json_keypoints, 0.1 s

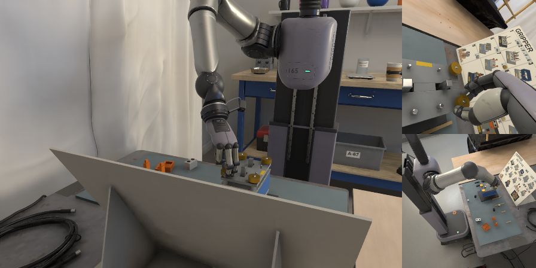R 542 -77 870, 0 1 -100, 75 66 1, 18, tips 13 24 104, 20 54 105, 5 55 105, -8 34 50. Base. Camera 1098 141 1146, -85 -43 -31, -45 89 0
{"arm": {"points": [542.0, -77.5, 990.1, 527.9, -89.2, 870.0, 556.5, -64.1, 870.3], "thumb": [13.2, 23.8, 104.4], "index": [20.0, 54.0, 105.1], "middle": [5.1, 54.9, 105.2], "ring": [-8.1, 33.6, 49.6]}, "base": [0.0, 0.0, 0.000]}

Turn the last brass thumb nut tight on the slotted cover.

{"arm": {"points": [541.5, -77.8, 989.5, 529.7, -79.1, 869.5, 552.5, -75.8, 869.5], "thumb": [14.2, 40.8, 98.4], "index": [19.0, 48.3, 103.0], "middle": [5.2, 47.1, 102.2], "ring": [-8.1, 34.6, 48.2]}, "base": [0.1, -0.1, 0.000]}
